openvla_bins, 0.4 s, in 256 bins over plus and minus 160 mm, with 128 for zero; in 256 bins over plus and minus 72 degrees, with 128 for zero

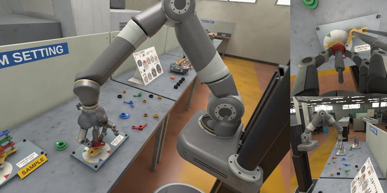R -222 194 707, -6 85 53, 67 -36 65, 35, tips 0 -30 175, 30 103 173, 0 28 177, -30 95 176. Base. Camera 1482, 9 -86 -50

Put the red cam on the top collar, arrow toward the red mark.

128 127 127 128 128 128 69 128 127 128 128 129 127 128 130 128 128 131 126 128 128 128
